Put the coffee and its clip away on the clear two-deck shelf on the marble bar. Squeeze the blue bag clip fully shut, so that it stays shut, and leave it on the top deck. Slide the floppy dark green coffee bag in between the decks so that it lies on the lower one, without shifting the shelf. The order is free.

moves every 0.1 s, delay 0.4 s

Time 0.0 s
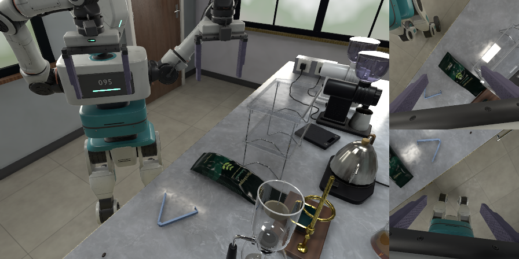C534 R438584418500600500402500479128e370534445 L523584450500600500598500521128e527545519

hold
L498503496499501500500
L495509491498503500500
L491517482497507500500
L488524473495510500500
L484530466493512499500
L481535462492513500500
L479537459492514500500
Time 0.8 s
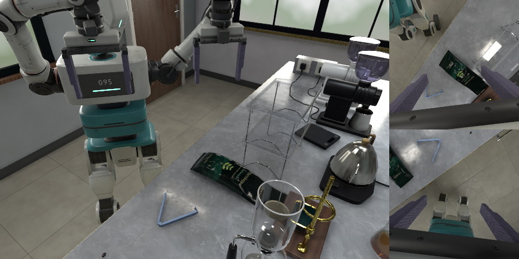C534 R438584418500600500402500479128e370534445 L522586448500600499598500519128e527546519

L479537459491515501500
L479537459491515501500
L479537459491515502500
L478537458491515502500
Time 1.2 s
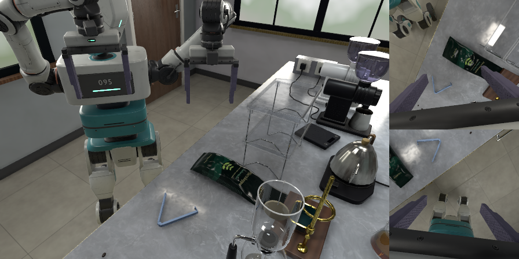C534 R438584418500600500402500479128e370534445 L514600432500599489600500499128e530548513

L478537458491515502500
L478537459492515503500
L478536459492515504500
L479534461492514504500
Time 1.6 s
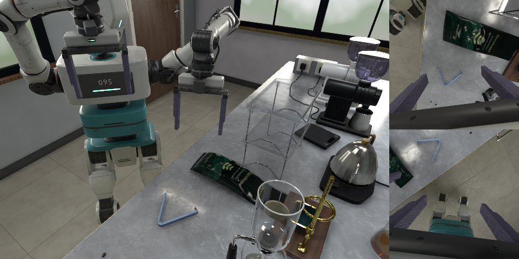C534 R438584418500600500402500479128e370534445 L505617414494597478597501477128e532550502

L481532465492512503500
L485525472494510502500
L490517480495507502500
L494509489497504501500
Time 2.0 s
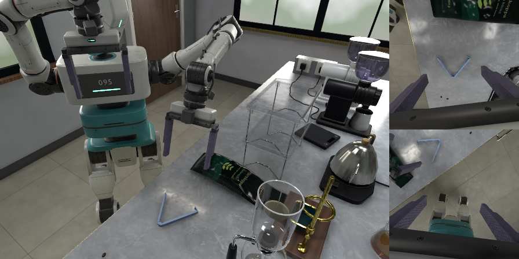C534 R438584418500600500402500479128e370534445 L496631399485594471591501458128e533555488

L498503496
hold
hold
hold
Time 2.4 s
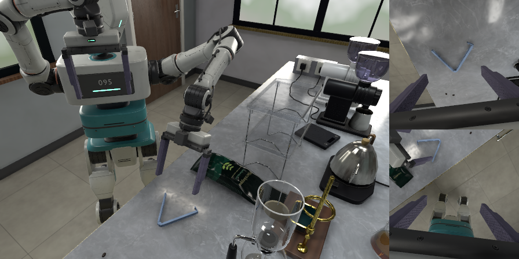C534 R438584418500600500402500479128e370534445 L489643386476591466583500444128e532561477

hold
L500507499
L499515498500500501500
L498526497
L497532496
L497534497
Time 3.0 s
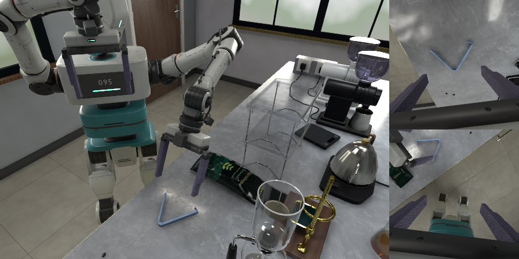C534 R438584418500600500402500479128e370534445 L489643385476591465582500443128e532562476

L498531498
L499525499
L499519499
L500515500
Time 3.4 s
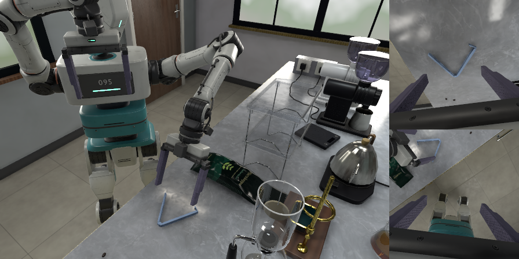C534 R438584418500600500402500479128e370534445 L488653384476591466582501443128e532565472

L500512500
L500507500
hold
hold
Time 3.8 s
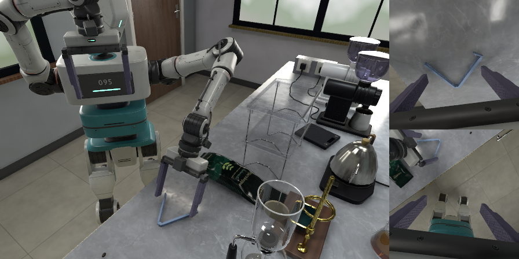C534 R438584418500600500402500479128e370534445 L487665384475591466582501443128e532569467

L500501500500500500460
L500501500500500500460
L500501500500500500460
hold
hold
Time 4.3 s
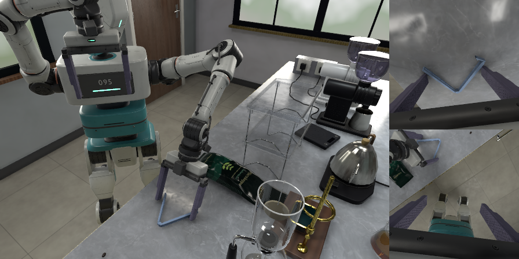C534 R438584418500600500402500479128e370534445 L487668384476591465582500443128e531570466

hold
hold
L500500500500500500460
L499500500500500500460
L499500500500500501460
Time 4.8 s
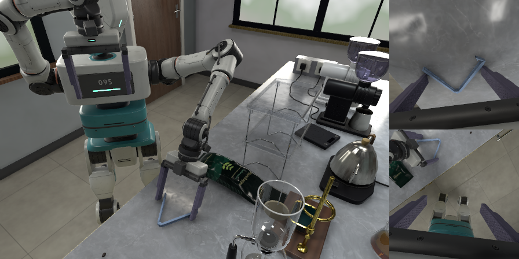C534 R438584418500600500402500479128e370534445 L487668384476591465582500443128e531570466

L500500500500500501460
L500501500500500500460
L500501500500500500460
L499500500500500500462
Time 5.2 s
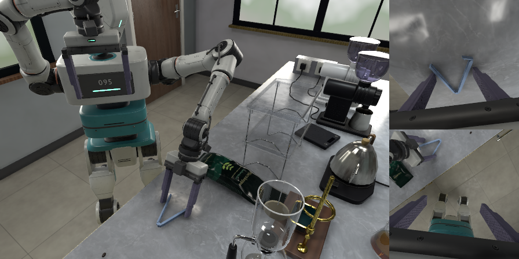C534 R438584418500600500402500479128e370534445 L487668384476591465582500443088e531570466

hold
hold
hold
hold
